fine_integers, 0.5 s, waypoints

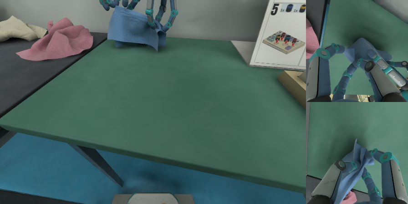R 558 -8 853, 2 10 -99, -86 50 3, 0, tips 0 -1 120, 29 0 123, 0 11 121, -98 0 107. L 590 106 896, -4 -18 -98, 84 -54 6, 0, tips 0 -2 121, 40 0 123, 0 -10 119, -35 0 123. Base. Head 0 46. Camera 159 0 941, 69 0 -72, 0 -100 0
55781,-775,85281,-15276,26617,1175,0,0,-143,11953,2946,0,12304,0,1082,12136,-9816,0,10655,58980,10605,89604,26358,14321,-1807,0,0,-193,12072,4007,0,12341,0,-951,11859,-3472,0,12298,0,0,0,1,8012

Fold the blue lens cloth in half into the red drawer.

52698,-1963,90013,-15341,26453,1233,0,0,528,11433,3016,0,12338,0,29,11611,-9786,0,10588,56405,10408,90885,26095,15729,-1337,0,0,-1934,10585,4041,0,12299,0,1180,10289,-3473,0,12292,-1,-1,1,-16,8014
